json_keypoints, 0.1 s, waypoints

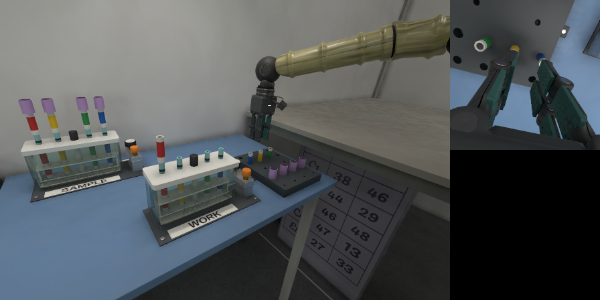R 796 -314 994, 0 1 -100, -2 100 1, 28. Camera 272 218 1244, 74 -53 -40, -56 -83 6
{"arm": {"points": [797.0, -315.4, 1113.8, 796.9, -337.9, 993.5, 796.0, -289.9, 994.2]}}

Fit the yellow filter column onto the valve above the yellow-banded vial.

{"arm": {"points": [801.8, -335.0, 1068.7, 802.2, -358.1, 948.5, 801.4, -310.2, 948.8]}}
